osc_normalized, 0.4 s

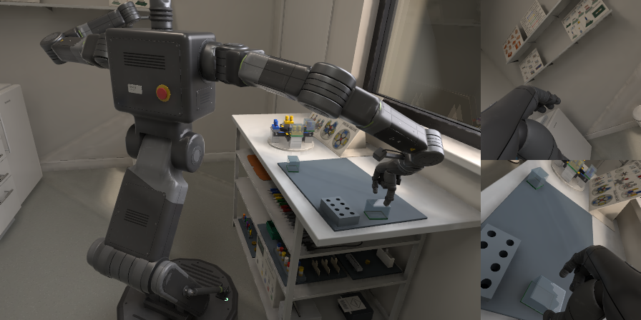R 80 -683 911, 0 0 -100, 89 46 0, 35, tips 15 13 124, 15 81 125, 6 44 74, -10 40 66, -21 39 60. L 375 500 1273, 33 47 -82, -47 -67 -57, 96, tips 15 12 123, 21 -106 124, 4 -106 125, -13 -107 122, -28 -104 102. Base. Camera -824 -607 1367, 84 35 -41, 40 -91 4

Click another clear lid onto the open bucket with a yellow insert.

[-0.003, 0.003, -0.060, 0.000, 0.000, 0.000, 0.29, 0.000, 0.000, 0.000, 0.000, 0.000, 0.000, 0.000, 0.000, 0.000, 0.000, 0.000, 0.000, 0.000, 0.000, 0.000, 0.000, 0.000, 0.000, 0.000, 0.000, 0.000, -1.00, 0.000, 0.000, 0.000, 0.000, 0.000, 0.000, 0.000, 0.000, 0.000, 0.000, 0.000, 0.000, 0.000, 0.000, 0.000, 0.000, 0.000, 0.000]
